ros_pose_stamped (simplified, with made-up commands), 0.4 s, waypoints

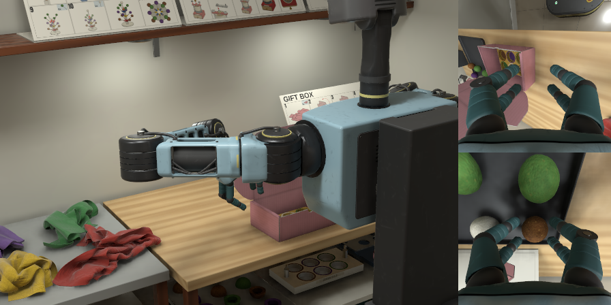R 640 -330 34, 17 -1 -99, 2 100 0, 43, tips 19 -30 131, 19 30 131, -19 30 131, -19 -30 131. L 408 102 154, 0 -50 -87, 0 87 -50, 46, tips 18 31 131, 19 -31 131, -19 -31 131, -19 30 131. Base. Camera -972 952 827, 82 -47 -32, -51 -86 -3
right_pose: {position: {x: 0.6401, y: -0.3296, z: 0.0341}, orientation: {x: 0.008, y: 0.996, z: -0.003, w: 0.085}}
right_gripper: {position: 0.0433}
right_thumb: {thumb_x: 0.0188, thumb_y: -0.0300, thumb_z: 0.1312}
right_index: {index_x: 0.0186, index_y: 0.0295, index_z: 0.1310}
right_middle: {middle_x: -0.0186, middle_y: 0.0297, middle_z: 0.1310}
right_ring: {ring_x: -0.0186, ring_y: -0.0300, ring_z: 0.1312}
left_pose: {position: {x: 0.4082, y: 0.1018, z: 0.1540}, orientation: {x: 0.001, y: 0.966, z: -0.257, w: 0.002}}
left_gripper: {position: 0.0457}
left_thumb: {thumb_x: 0.0183, thumb_y: 0.0311, thumb_z: 0.1312}
left_index: {index_x: 0.0186, index_y: -0.0307, index_z: 0.1306}
left_middle: {middle_x: -0.0186, middle_y: -0.0309, middle_z: 0.1310}
left_ring: {ring_x: -0.0186, ring_y: 0.0305, ring_z: 0.1309}
base: {forward: 0.0000, left: 0.0000, turn_left: 0.000}

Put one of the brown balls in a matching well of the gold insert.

right_pose: {position: {x: 0.6404, y: -0.3297, z: 0.0324}, orientation: {x: 0.009, y: 0.996, z: -0.004, w: 0.087}}
right_gripper: {position: 0.0196}
right_thumb: {thumb_x: 0.0188, thumb_y: -0.0173, thumb_z: 0.1312}
right_index: {index_x: 0.0186, index_y: 0.0171, index_z: 0.1310}
right_middle: {middle_x: -0.0186, middle_y: 0.0172, middle_z: 0.1310}
right_ring: {ring_x: -0.0186, ring_y: -0.0175, ring_z: 0.1312}
left_pose: {position: {x: 0.4083, y: 0.1018, z: 0.1540}, orientation: {x: 0.001, y: 0.966, z: -0.257, w: 0.002}}
left_gripper: {position: 0.0462}
left_thumb: {thumb_x: 0.0183, thumb_y: 0.0315, thumb_z: 0.1310}
left_index: {index_x: 0.0186, index_y: -0.0311, index_z: 0.1306}
left_middle: {middle_x: -0.0186, middle_y: -0.0316, middle_z: 0.1310}
left_ring: {ring_x: -0.0186, ring_y: 0.0307, ring_z: 0.1309}
